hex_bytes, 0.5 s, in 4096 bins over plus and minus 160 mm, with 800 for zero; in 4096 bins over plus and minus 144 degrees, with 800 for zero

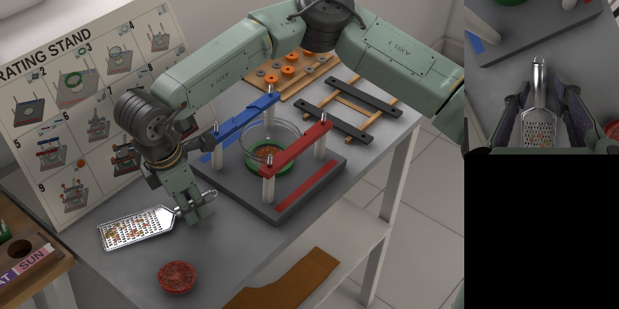R -70 850 780, 25 95 17, 41 5 -91, 40. Base. Camera 882, 0 68 73, 100 0 0

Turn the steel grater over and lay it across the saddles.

7EE7E980D7DA800802AA1800800800
